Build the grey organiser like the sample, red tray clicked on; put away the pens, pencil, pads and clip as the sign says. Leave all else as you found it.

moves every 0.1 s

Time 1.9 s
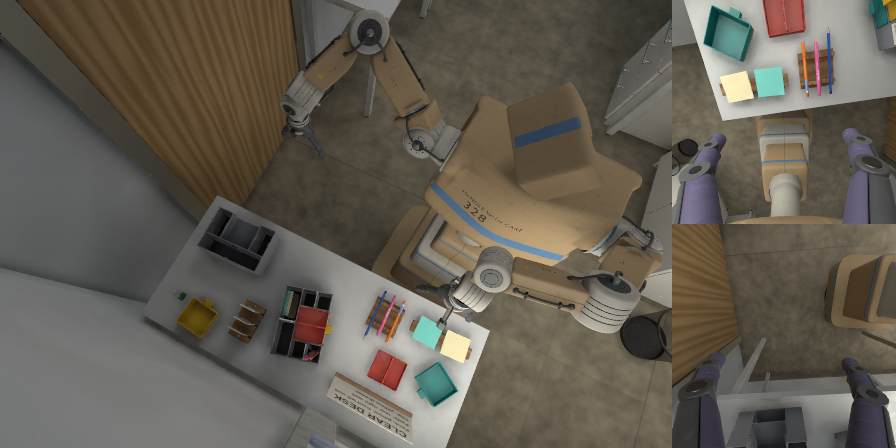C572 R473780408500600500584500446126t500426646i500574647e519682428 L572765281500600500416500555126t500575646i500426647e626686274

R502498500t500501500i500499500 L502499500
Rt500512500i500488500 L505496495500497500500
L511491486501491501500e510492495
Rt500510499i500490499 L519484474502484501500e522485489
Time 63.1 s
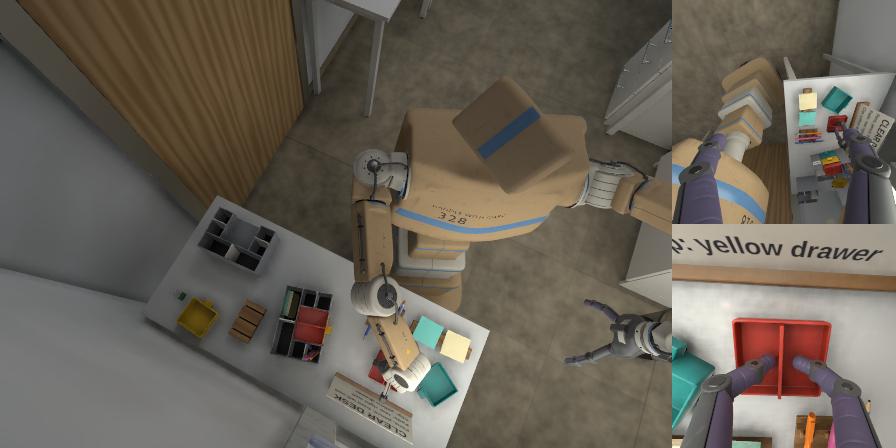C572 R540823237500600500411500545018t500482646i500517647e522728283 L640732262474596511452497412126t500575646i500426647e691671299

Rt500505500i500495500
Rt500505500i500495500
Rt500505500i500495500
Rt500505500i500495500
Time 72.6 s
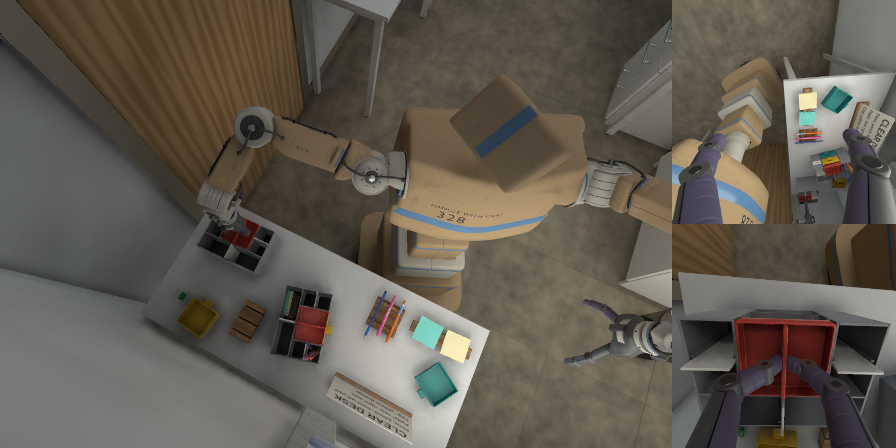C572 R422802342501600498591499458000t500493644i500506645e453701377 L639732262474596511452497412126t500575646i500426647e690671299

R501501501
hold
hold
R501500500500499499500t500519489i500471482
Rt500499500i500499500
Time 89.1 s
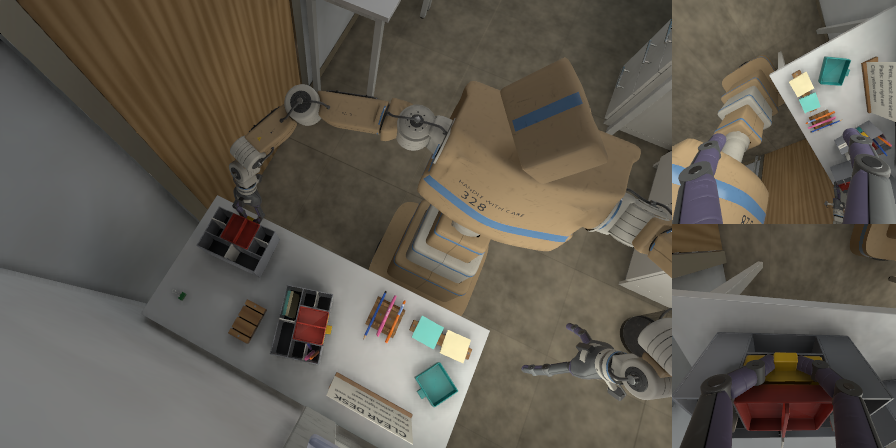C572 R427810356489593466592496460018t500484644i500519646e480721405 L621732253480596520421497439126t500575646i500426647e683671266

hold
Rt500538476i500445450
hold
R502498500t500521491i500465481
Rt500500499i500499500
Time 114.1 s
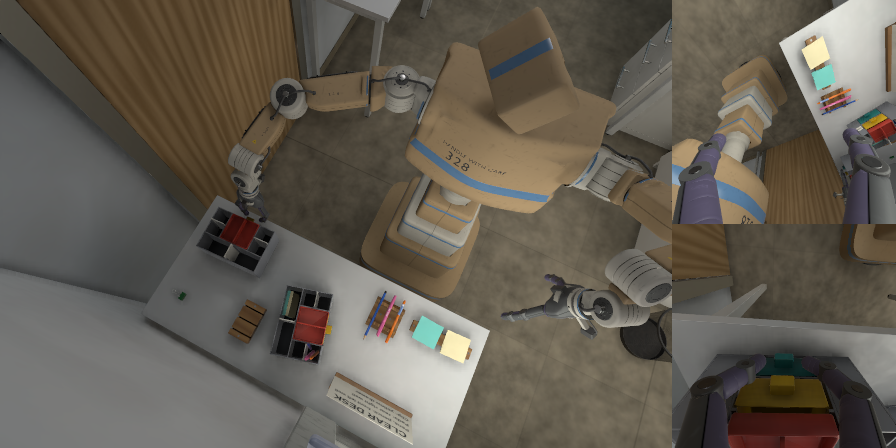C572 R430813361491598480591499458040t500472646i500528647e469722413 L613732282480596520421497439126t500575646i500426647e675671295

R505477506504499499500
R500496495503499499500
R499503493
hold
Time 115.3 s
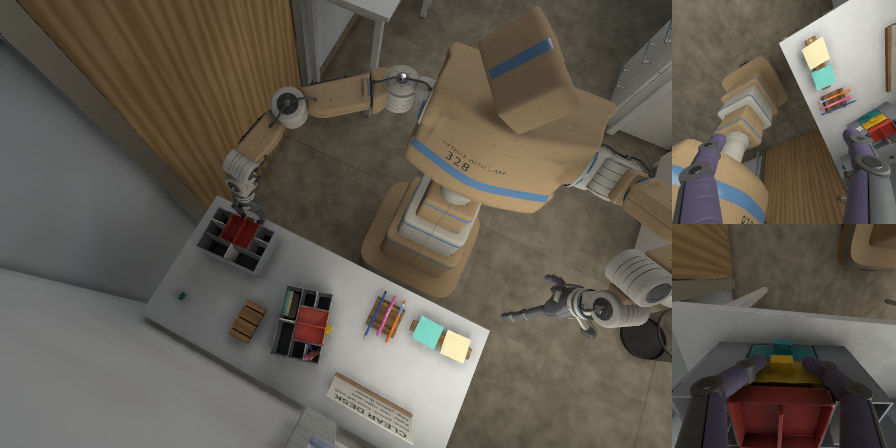C572 R428810356493598484591500459040t500471646i500528647e470722403 L613732282480596520421497439126t500575646i500426647e675671295

hold
hold
hold
Rt500505500i500495500
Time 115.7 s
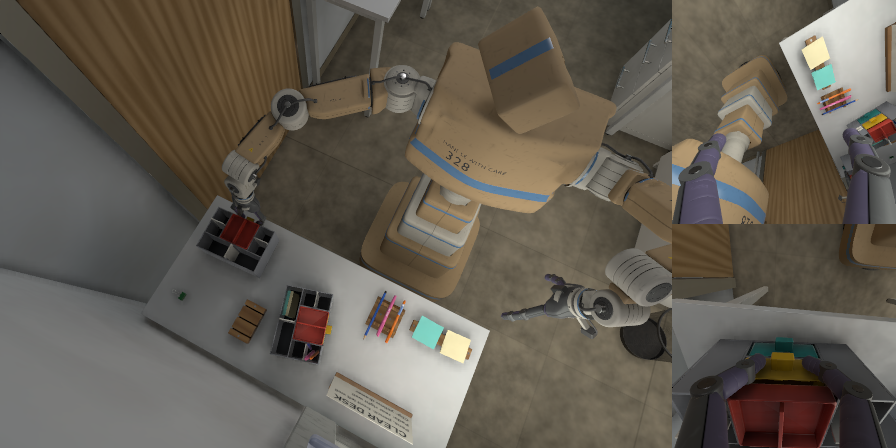C572 R428810355492598484591500459040t500471646i500528647e470722402 L613732282480596520421497439126t500575646i500426647e675671295

hold
Rt500505500i500495500
Rt500505500i500495500
Rt500505500i500495500
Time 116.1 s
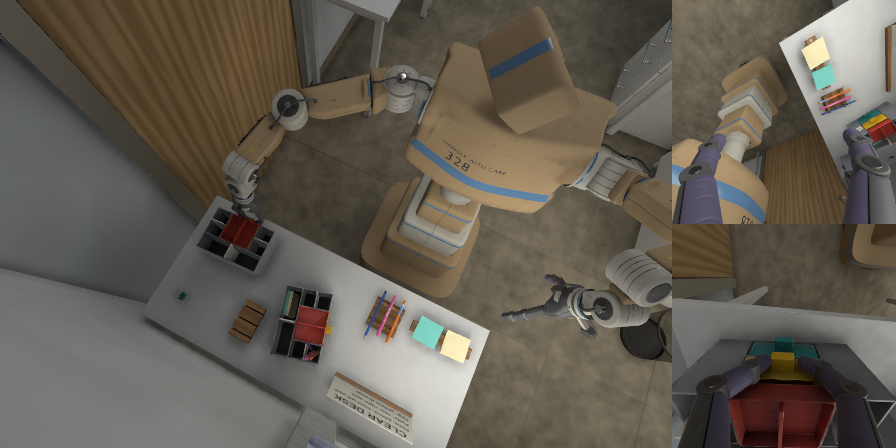C572 R428810355492598484591500459029t500477646i500523647e470722402 L613732282480596520421497439126t500575646i500426647e675671295

Rt500505500i500495500
Rt500503500i500498500
Rt500506498i500491497
Rt500512495i500482493
Rt500517492i500476489
Rt500516493
Ri500476490
Rt500516494
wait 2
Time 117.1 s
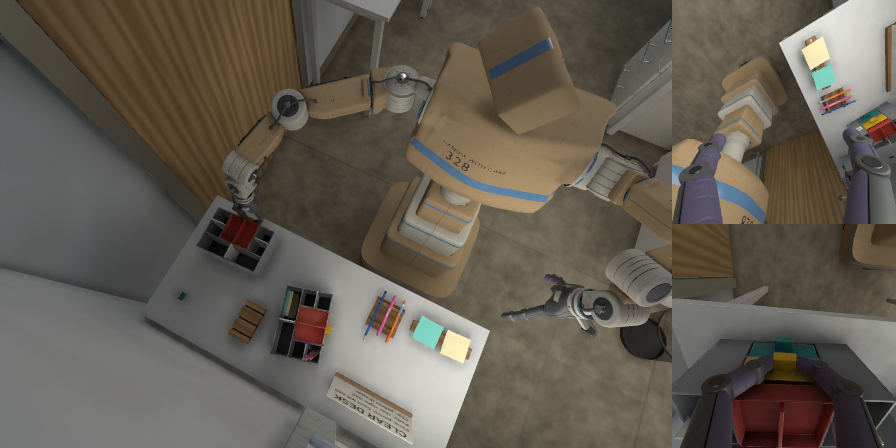C572 R428810355492598484591500459020t500482646i500519646e470722402 L613732282480596520421497439126t500575646i500426647e675671295

R507498510
R511499521
R514499530498500501500
R516500533497500501500
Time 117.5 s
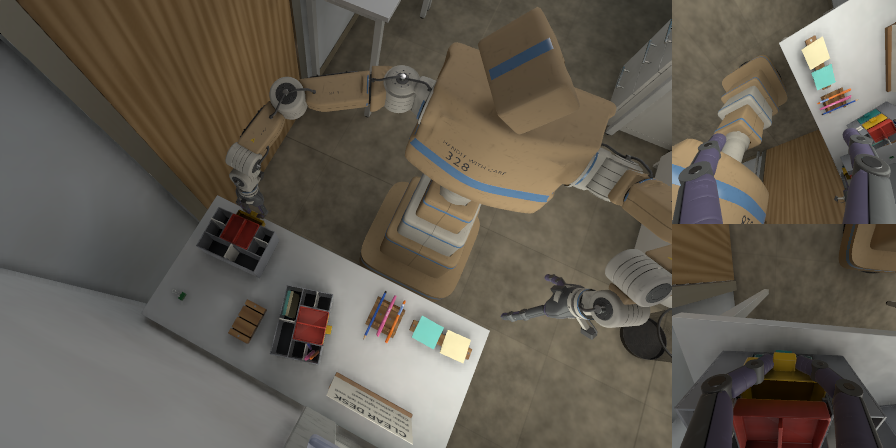C572 R431811363492598483591501459020t500482646i500518646e469721414 L613732282480596520421497439126t500575646i500426647e675671295

R514501528496500501500
R510502518496500501500
R506501509497500501500
hold
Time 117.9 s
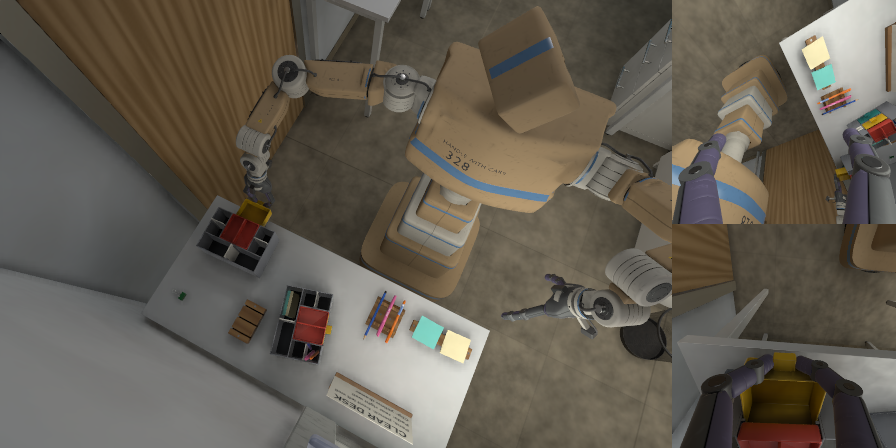C572 R435812371490597478591500459020t500482646i500518646e470721428 L613732282480596520421497439126t500575646i500426647e675671295

hold
hold
hold
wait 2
R500498500
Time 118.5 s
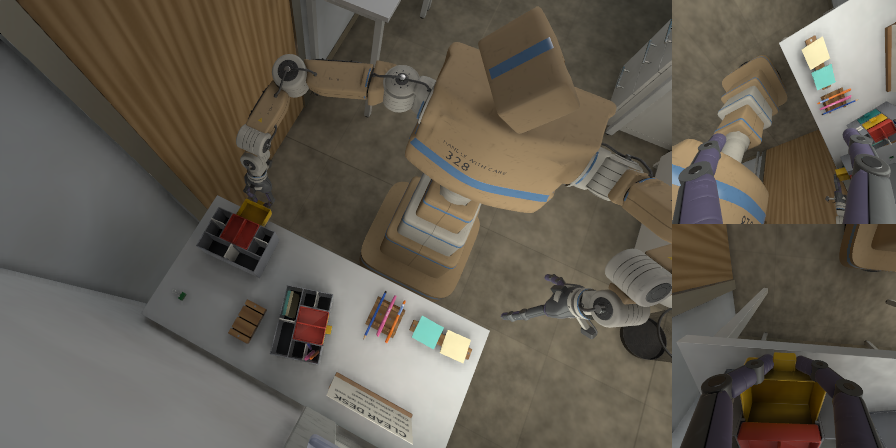C572 R435812371490597478591500459020t500482646i500519646e470721428 L613732282480596520421497439126t500575646i500426647e675671295

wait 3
Rt500508497i500488496
Rt500501500i500499500
Rt500498500i500502500
Rt500496500i500504500
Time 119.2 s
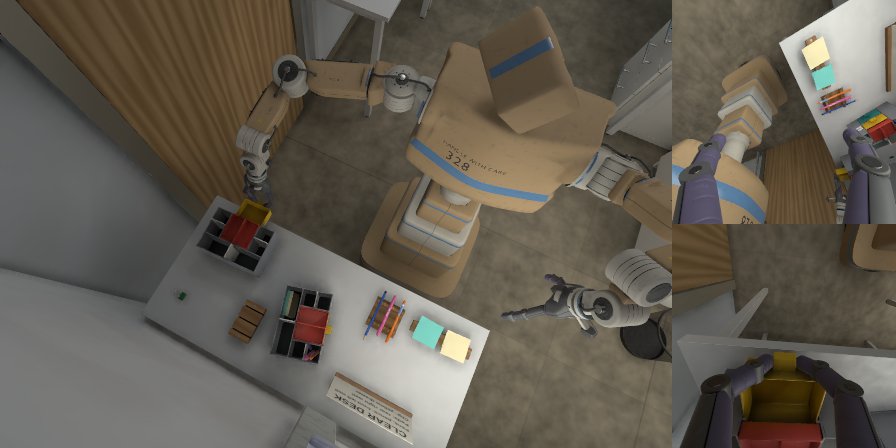C572 R435812371490597478591500459023t500481646i500520647e470721428 L613732282480596520421497439126t500575646i500426647e675671295

Rt500493500i500506500
Rt500494500
Ri500503500
hold
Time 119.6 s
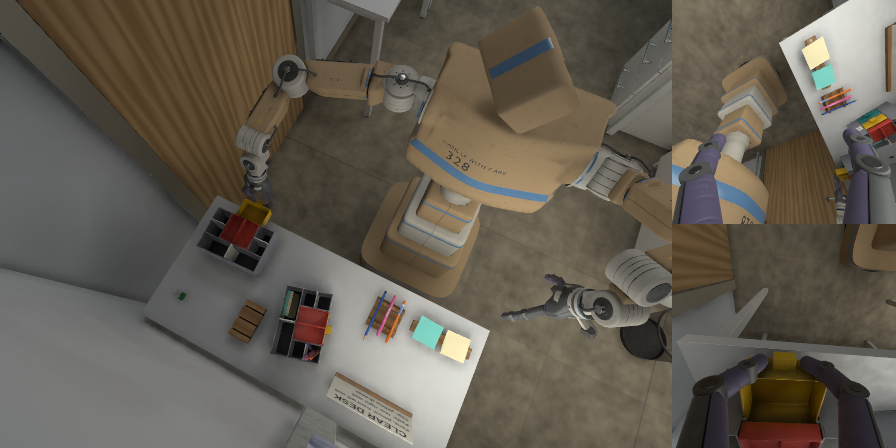C572 R435812371490597478591500459036t500474646i500526647e470721428 L613732282480596520421497439126t500575646i500426647e675671295

R503492504
R505480509
R506466511
R505454509
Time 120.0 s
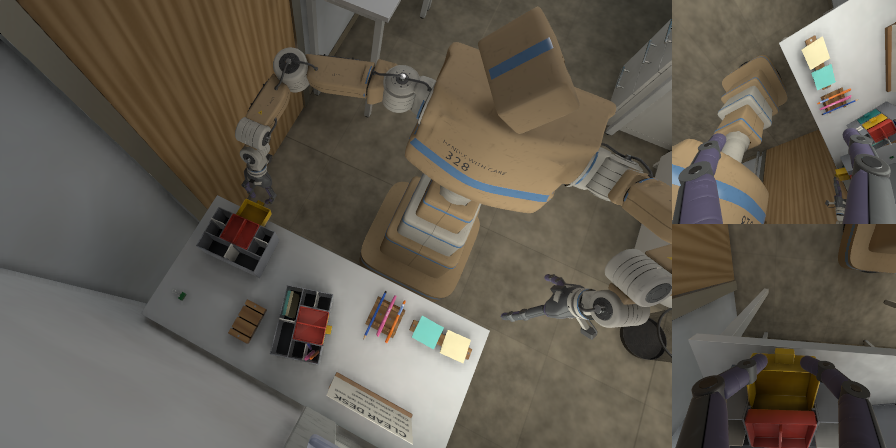C572 R436805374490597477591500459036t500473646i500526647e471719432 L613732282480596520421497439126t500575646i500426647e675671295

R504454504
R503464501
R502477501
hold
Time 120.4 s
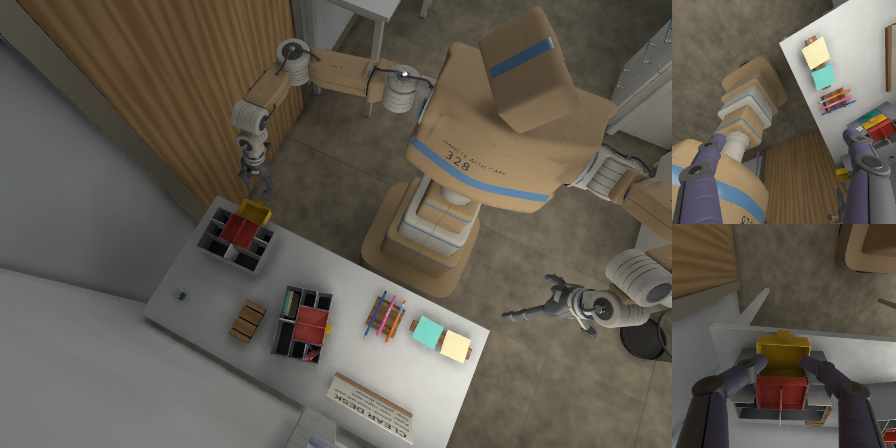C572 R436790375490597477591500459036t500473646i500526647e472716435 L613732282480596520421497439126t500575646i500426647e675671295

R501496500
hold
hold
hold
hold
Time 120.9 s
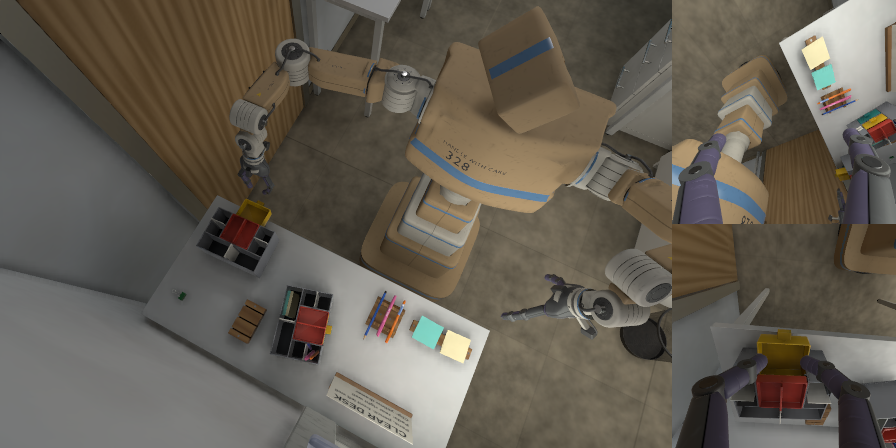C572 R436789375490597478591500459036t500473646i500526647e472716435 L613732282480596520421497439126t500575646i500426647e675671295

B503495502
B508487505
B513478508
B518469512
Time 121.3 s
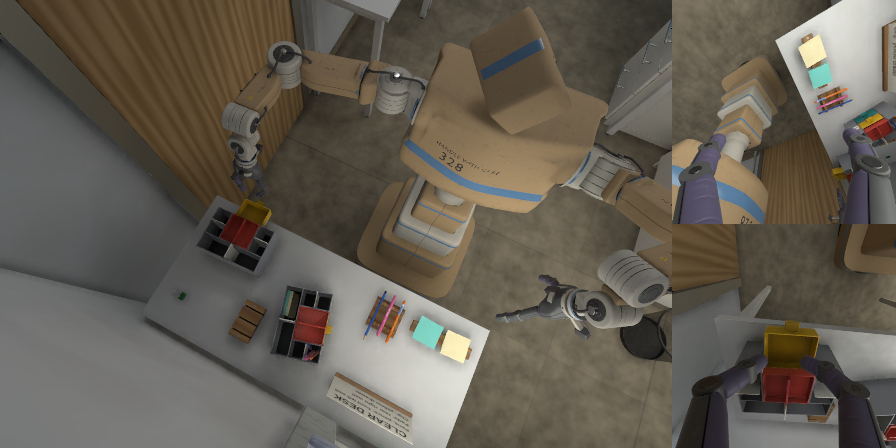C572 R429789371490597478592500461036t500473646i500526647e465716432 L608732281479596520422496437126t500575646i500426647e670671295

B524461515
B528455518
B531449520
B533446521
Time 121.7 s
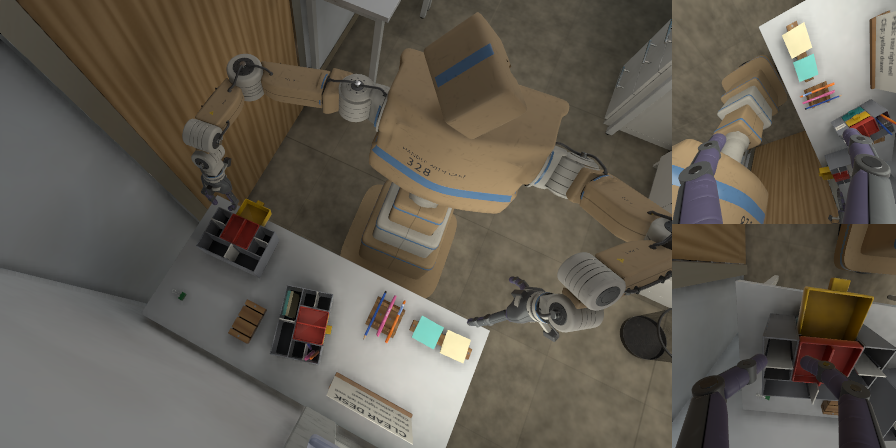C572 R407789359492597477594500466036t500473646i500526647e441716423 L589732279479596519426497433126t500575646i500426647e652671296

B535443522
B537441523
B536443522
B534445522
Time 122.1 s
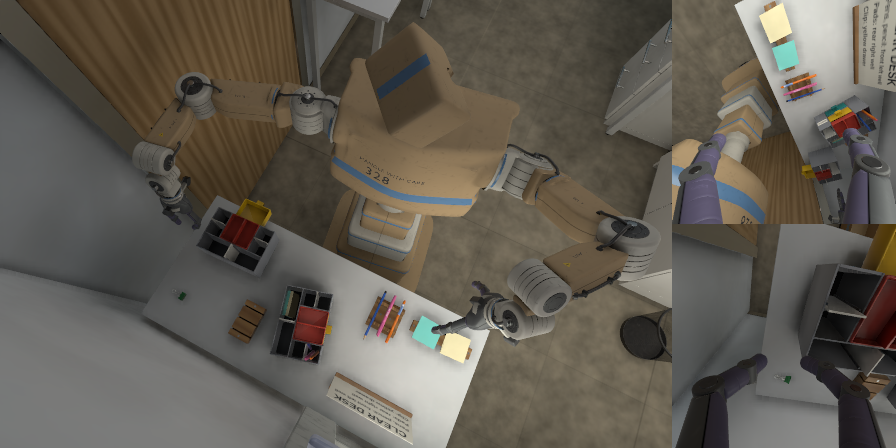C572 R380790342493597477596500472036t500473646i500526647e410716408 L567732275478596517430497428126t500575646i500426647e630671297

B531449520
B529453518
B525458516
B520467513
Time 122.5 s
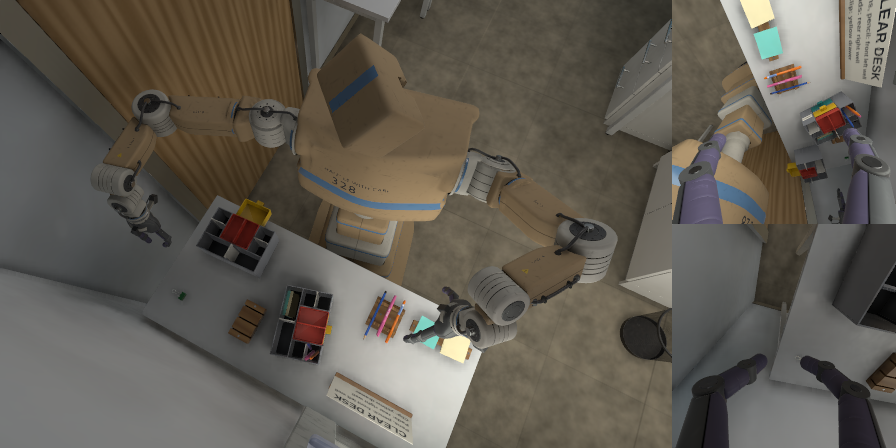C572 R360790329494597476597500477036t500473646i500526647e386716396 L551732271477596516434497425126t500575646i500426647e612671296

B515476510
B510484506
hold
hold
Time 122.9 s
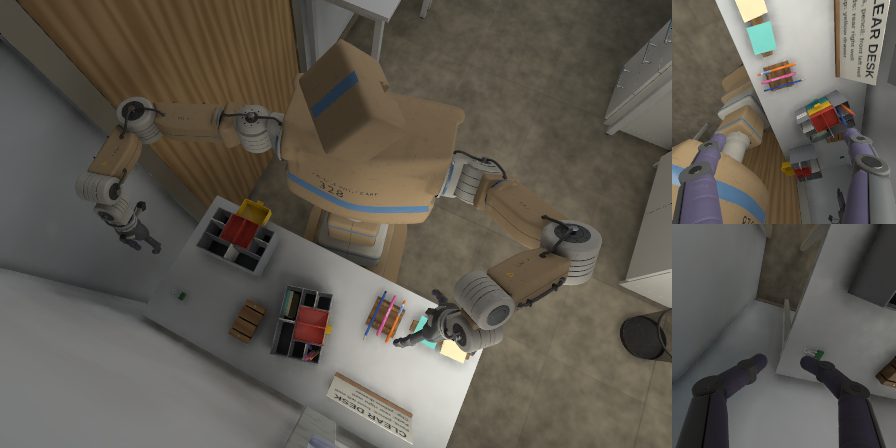C572 R355789325495597476598500479036t500473646i500526647e377716391 L547732270477596516435497424126t500575646i500426647e606671295

hold
hold
hold
hold
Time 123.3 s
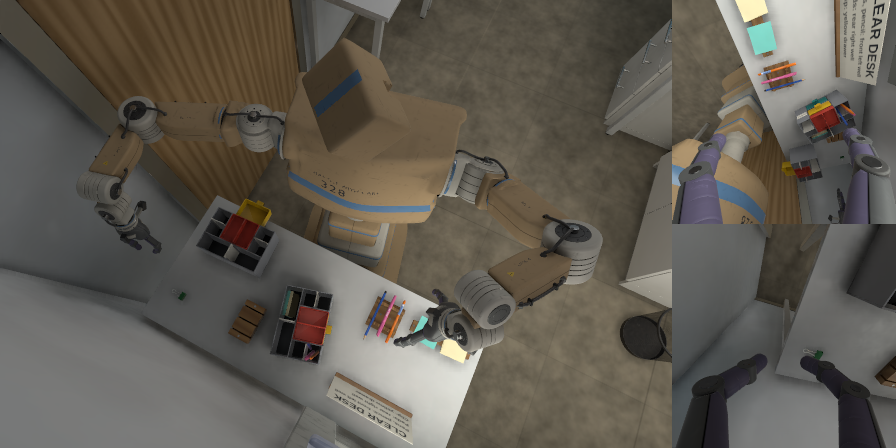C572 R355789325495597476598500479036t500473646i500526647e377716391 L547732270476596516435497424126t500575646i500426647e605671295

hold
hold
R506502493501512497500
R510506484502525494500
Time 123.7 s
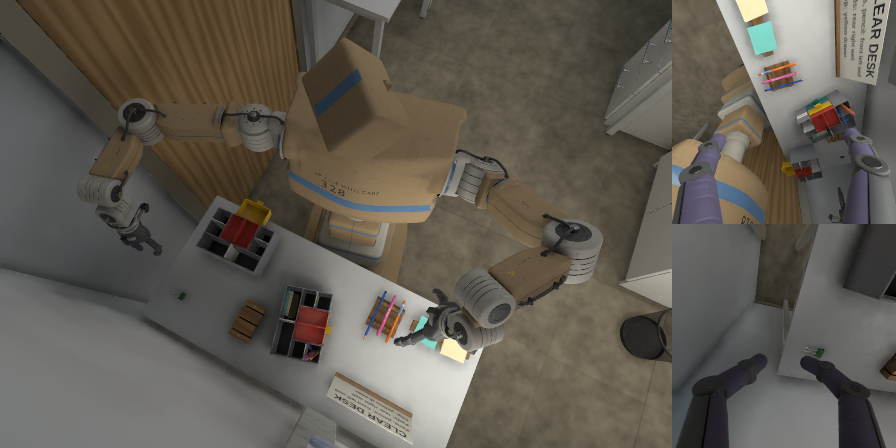C572 R356790323495597478595497467036t500473646i500526647e377716389 L547732270476596516435497424126t500575646i500426647e605671295

R514508478503532493500
R515508477503535492500
R516507476503536492500
R516507477503537493500e505498464
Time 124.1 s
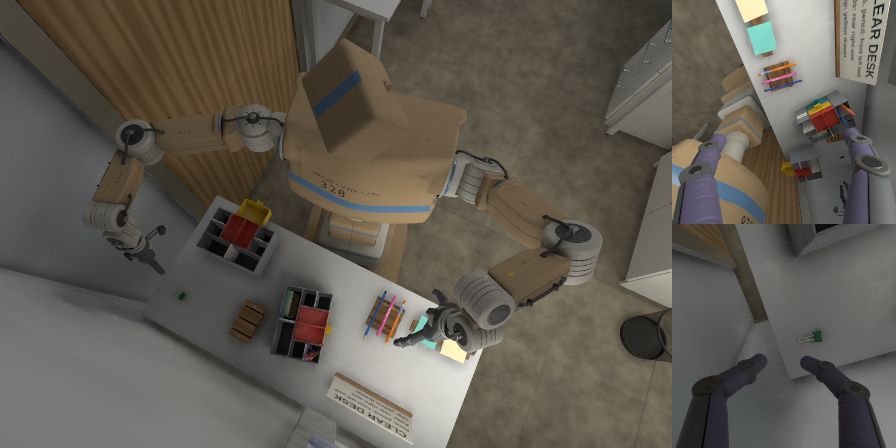C572 R362794314496599484571491430036t500473646i500526647e378717375 L547732270477596516435497424126t500575646i500426647e605671295

R516507476503537494500e507494462
R515507476503537495500e510493462
R515508476503537495500e513493461
R514509478503537496500e514496462
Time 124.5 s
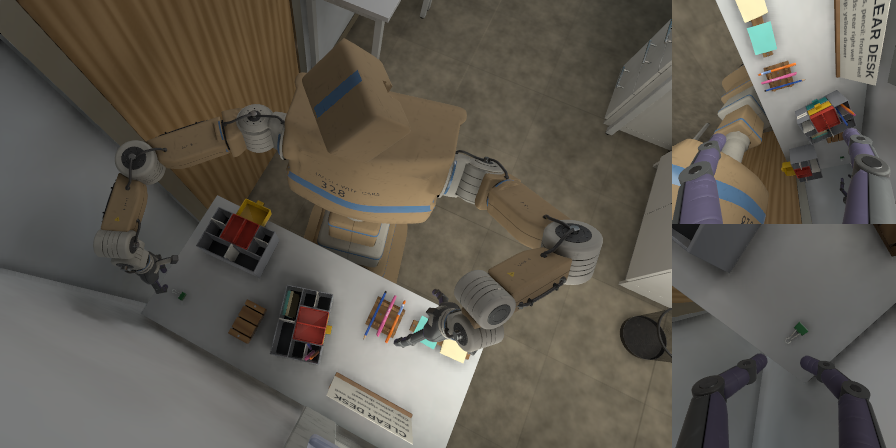C572 R368799302498600491516492402036t500473646i500526647e382714360 L547732270477596516435497424126t500575646i500426647e605671295

R513511479504538497500e518503460
R512515481504537497500e520506460
R511520483504536498500
R509522486503532499500
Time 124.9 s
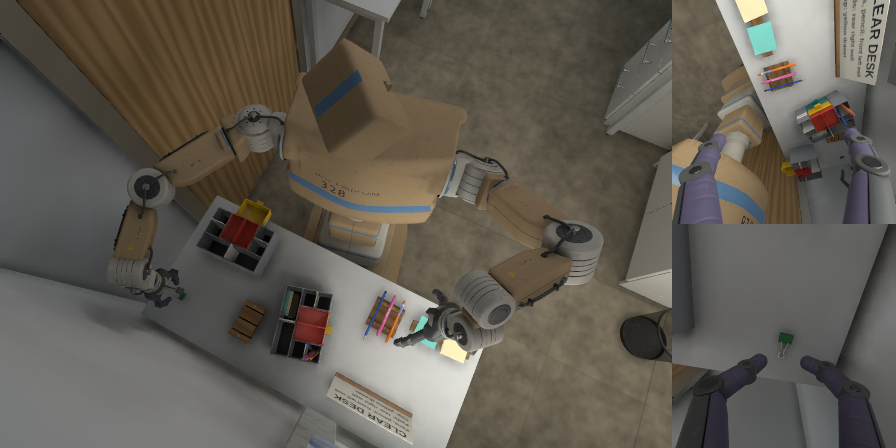C572 R373807294499600499464499407036t500473646i500526647e390716344 L547732270476596516435497424126t500575646i500426647e605671295

R507524493502521499500
R504520498500509500500
R502511501
R501502502
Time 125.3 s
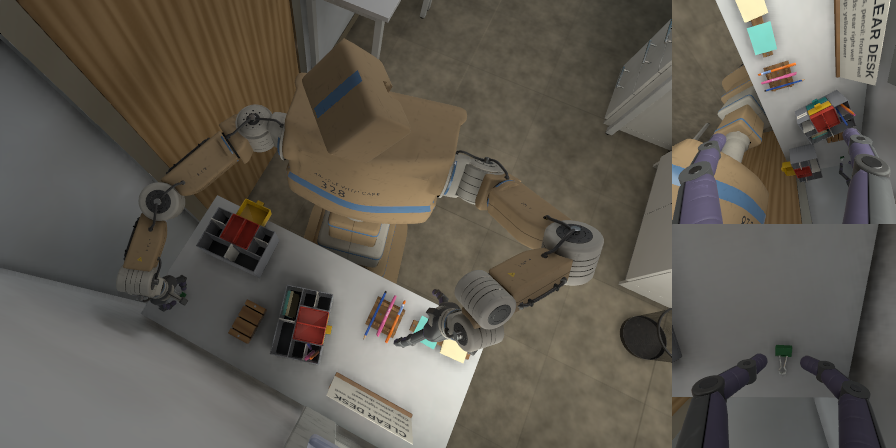C572 R374814293500600500452499412036t500473646i500526647e394723339 L547732270476596516435497424126t500575646i500426647e605671295

R501499502500500500500
hold
hold
hold
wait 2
